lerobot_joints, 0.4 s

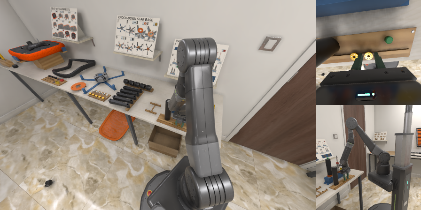R joints -57 49 105 0 26 34, 336 307 29, 0 0 -100, 38 -92 0, 35. Torso joints 451. Base. Camera -114 62 744, 47 51 -72, 73 -68 0
{"j1.pos": -56.9, "j2.pos": 49.5, "j3.pos": 104.7, "j4.pos": 0.4, "j5.pos": 25.6, "j6.pos": 34.3, "grip.pos": 32, "t1.pos": 451.0, "forward.pos": 0.0, "left.pos": 0.0, "turn_left.pos": 0.0}

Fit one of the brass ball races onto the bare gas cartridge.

{"j1.pos": -57.0, "j2.pos": 49.5, "j3.pos": 104.7, "j4.pos": 0.3, "j5.pos": 25.6, "j6.pos": 34.3, "grip.pos": 18, "t1.pos": 451.0, "forward.pos": 0.0, "left.pos": 0.0, "turn_left.pos": 0.0}
